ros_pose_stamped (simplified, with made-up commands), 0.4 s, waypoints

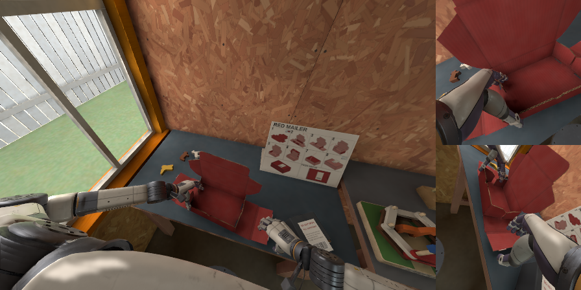R 311 -129 87, 10 9 -99, 67 73 13, 64, tips 15 7 124, 21 87 125, 4 87 125, -12 87 121, -28 89 109. L 392 214 59, -6 -36 -93, -99 15 0, 96, tips 15 12 123, 21 -105 125, 5 -107 125, -14 -107 122, -28 -103 103. Camera 126 22 749, 67 20 -72, 28 -96 0
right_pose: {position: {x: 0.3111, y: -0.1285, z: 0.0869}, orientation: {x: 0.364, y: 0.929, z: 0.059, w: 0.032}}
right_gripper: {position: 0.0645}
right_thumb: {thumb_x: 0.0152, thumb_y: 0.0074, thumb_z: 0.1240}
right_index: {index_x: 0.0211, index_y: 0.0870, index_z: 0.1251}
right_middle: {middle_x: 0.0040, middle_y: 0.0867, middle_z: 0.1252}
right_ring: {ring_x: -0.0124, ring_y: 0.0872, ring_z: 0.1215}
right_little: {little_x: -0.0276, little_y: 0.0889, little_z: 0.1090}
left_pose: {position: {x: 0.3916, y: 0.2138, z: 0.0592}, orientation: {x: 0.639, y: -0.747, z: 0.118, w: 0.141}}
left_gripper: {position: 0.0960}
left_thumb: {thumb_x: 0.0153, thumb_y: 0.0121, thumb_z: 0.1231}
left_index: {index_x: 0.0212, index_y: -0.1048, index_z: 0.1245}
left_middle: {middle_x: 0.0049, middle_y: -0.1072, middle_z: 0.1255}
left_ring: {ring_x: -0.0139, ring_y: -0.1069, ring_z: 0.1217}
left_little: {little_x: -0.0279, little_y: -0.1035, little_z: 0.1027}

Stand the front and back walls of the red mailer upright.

right_pose: {position: {x: 0.3442, y: -0.1817, z: 0.0650}, orientation: {x: 0.220, y: 0.974, z: 0.057, w: 0.013}}
right_gripper: {position: 0.0649}
right_thumb: {thumb_x: 0.0153, thumb_y: 0.0076, thumb_z: 0.1240}
right_index: {index_x: 0.0211, index_y: 0.0876, index_z: 0.1251}
right_middle: {middle_x: 0.0041, middle_y: 0.0860, middle_z: 0.1256}
right_ring: {ring_x: -0.0125, ring_y: 0.0870, ring_z: 0.1215}
right_little: {little_x: -0.0280, little_y: 0.0894, little_z: 0.1090}
left_pose: {position: {x: 0.3904, y: 0.2144, z: 0.0545}, orientation: {x: 0.640, y: -0.745, z: 0.117, w: 0.150}}
left_gripper: {position: 0.0883}
left_thumb: {thumb_x: 0.0136, thumb_y: 0.0093, thumb_z: 0.1240}
left_index: {index_x: 0.0211, index_y: -0.1051, index_z: 0.1245}
left_middle: {middle_x: -0.0071, middle_y: -0.1012, middle_z: 0.1255}
left_ring: {ring_x: 0.0000, ring_y: -0.1020, ring_z: 0.1216}
left_little: {little_x: -0.0282, little_y: -0.1048, little_z: 0.1017}
